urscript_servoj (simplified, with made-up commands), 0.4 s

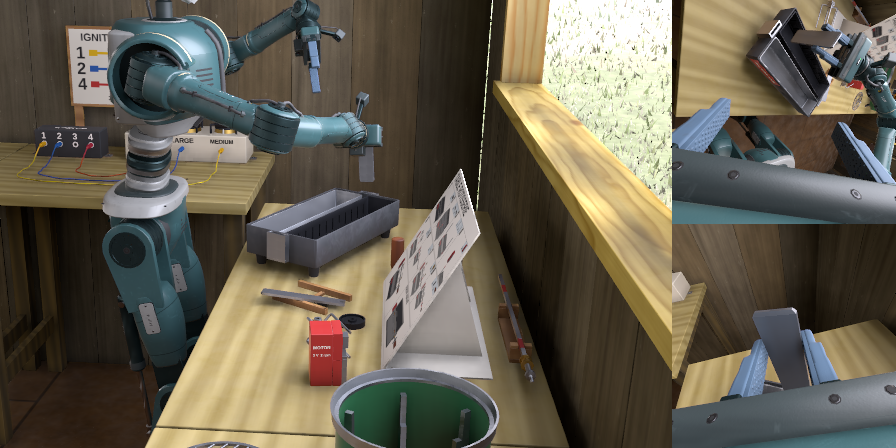R joints 76 29 -94 95 -56 16 -56, 493 92 232, 18 92 -34, 98 -16 10, 37. L joints 10 78 16 119 120 -87 41, 356 289 359, 18 -64 -75, 2 -76 65, 110. Torso joints 498. Base. Camera 508 -2014 705, -4 95 -31, 100 5 2
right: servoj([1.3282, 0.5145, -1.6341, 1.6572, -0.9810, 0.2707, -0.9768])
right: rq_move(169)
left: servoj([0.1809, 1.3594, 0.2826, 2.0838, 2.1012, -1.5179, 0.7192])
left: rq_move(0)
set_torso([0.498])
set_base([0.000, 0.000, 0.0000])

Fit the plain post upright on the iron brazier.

right: servoj([1.2042, 0.4277, -1.6061, 1.5763, -0.9790, 0.1286, -0.9753])
right: rq_move(192)
left: servoj([0.1793, 1.3573, 0.2853, 2.0844, 2.1005, -1.5192, 0.7198])
